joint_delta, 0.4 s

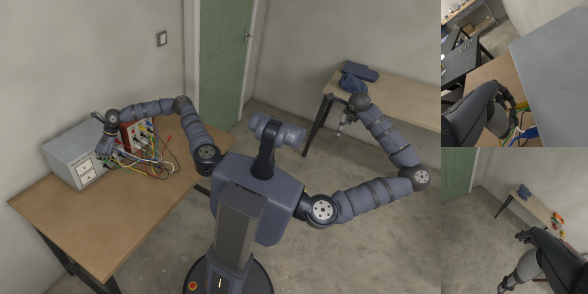R joints 119 47 -78 106 -94 97 -122, 505 -190 396, 0 0 -100, 100 0 0, 96, tips 15 -12 123, 21 106 124, 4 106 125, -13 107 122, -28 104 102. L joints 101 48 88 88 66 63 -123, -6 742 138, 19 15 -97, 98 9 20, 0, tips 14 -40 107, 19 -53 109, 7 -45 62, -10 -43 56, -22 -42 51. Torso joints 657. Base. Camera -583 -148 1107, 66 32 -68, 49 -87 7

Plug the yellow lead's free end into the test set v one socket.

R500498499499499500501500t500500500 L505498499505506489481500t509475480i507525478m500500501r500500500l501501501 B500500500
